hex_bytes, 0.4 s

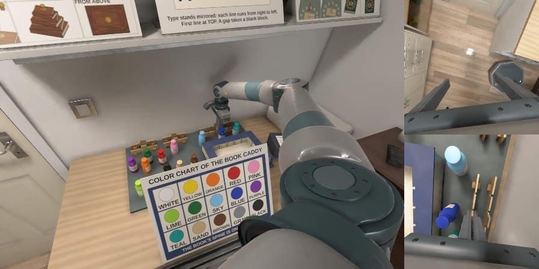R 94 668 764, 0 100 0, -34 0 94, 3. L -655 366 -200, 0 100 0, 71 0 71, 128. Base. Head -45 42. Camera 698, 0 67 74, 100 0 0

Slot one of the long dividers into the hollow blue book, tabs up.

8078026E7800800800FF3800800800800800800000800800800800800
